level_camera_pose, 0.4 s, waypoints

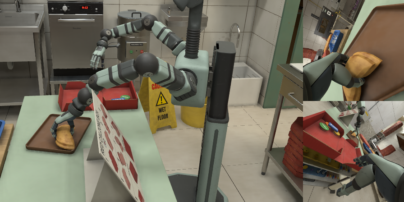R -264 718 1880, -7 98 -19, -28 -20 -94, 81, tips 12 -11 103, 18 89 104, 3 89 105, -11 90 102. L -327 790 1253, 1 99 -17, 100 0 3, 45, tips 13 -12 104, 17 -71 106, 3 -67 105, -10 -65 103. Base. Camera 1674, 2 44 90, 100 -5 0
R434679720493598481472480406081t500500500i500500500m500500500r500500500 L418697563501599483600500503045t500500500i500500500m500500500r500500500 B500500500

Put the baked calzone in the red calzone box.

Rt500501500r500499500 L418682563501599483600500503043t500499500i501500500r500501500
